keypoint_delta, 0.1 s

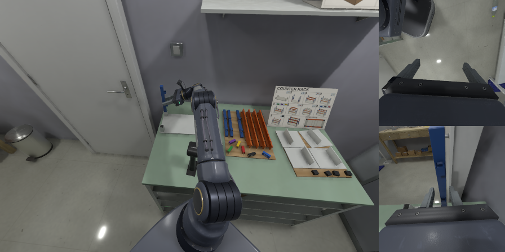R -153 604 747, -91 40 6, 6 -1 100, 37. L -396 490 -307, 0 100 0, -43 0 -91, 110. Base. Head -45 48. Camera 742, 0 75 66, 100 0 0

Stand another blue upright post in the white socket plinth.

R511496500 L500500500500500500500500500 B500500500 E501500
